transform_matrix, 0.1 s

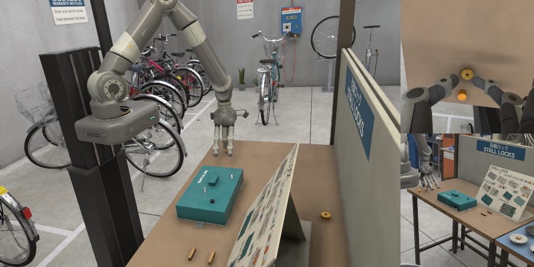R 374 332 47, 0 0 -100, 24 -97 0, 25, tips 0 -28 174, 30 123 158, 0 20 176, -30 121 160. Base. Camera 874 -759 599, -47 80 -38, 88 47 -10
matrix: 0.970 0.242 0.003 0.374 0.242 -0.970 0.001 0.332 0.003 0.000 -1.000 0.047; gripper: 0.025; thumb: 0.000 -0.028 0.174; index: 0.030 0.123 0.158; middle: 0.000 0.020 0.176; ring: -0.030 0.121 0.160
base: 0.000 0.000 0.000

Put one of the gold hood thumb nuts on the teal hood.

matrix: 0.971 0.240 0.003 0.375 0.240 -0.971 0.002 0.331 0.003 -0.001 -1.000 0.044; gripper: 0.038; thumb: 0.000 -0.032 0.176; index: 0.030 0.126 0.156; middle: 0.000 0.030 0.178; ring: -0.030 0.124 0.158
